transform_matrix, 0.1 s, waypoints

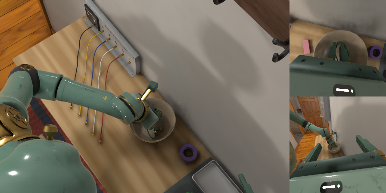R 377 -107 321, 29 95 -7, 94 -27 21, 110. L 451 227 48, 51 0 -86, 1 -100 1, 12. Camera 100 -198 1344, 25 34 -91, 80 -60 -1
right matrix: -0.182 0.940 0.289 0.377 0.126 -0.269 0.955 -0.107 0.975 0.210 -0.070 0.321; gripper: 0.110
left matrix: 0.863 0.007 0.505 0.451 0.010 -1.000 -0.003 0.227 0.505 0.008 -0.863 0.048; gripper: 0.012

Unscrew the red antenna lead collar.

right matrix: -0.181 0.940 0.288 0.376 0.126 -0.268 0.955 -0.107 0.975 0.210 -0.070 0.321
left matrix: 0.862 0.006 0.508 0.442 0.010 -1.000 -0.004 0.228 0.508 0.009 -0.862 0.071
